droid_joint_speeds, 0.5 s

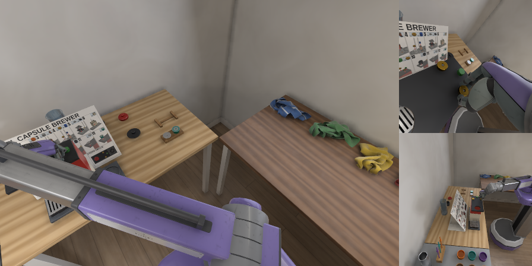R joints -41 98 213 -37 -107 101, 625 357 307, 1 0 -100, 38 -92 0, 20, tips 14 30 121, 24 64 123, 6 65 123, -8 28 65, -17 31 57. Torso joints 717. Base. Camera 22 129 894, 55 -36 -75, -55 -84 0

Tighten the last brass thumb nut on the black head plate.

[-0.01, 0.01, -0.054, -0.03, 0.28, -0.40, 0.77, -0.005, -0.022, 0.007, 0.002, 0.015, 0.002, -0.002, 0.013, 0.003, 0.000, -0.003, 0.002, 0.000, 0.000, 0.000, 0.000, 0.000, 0.000, 0.000]
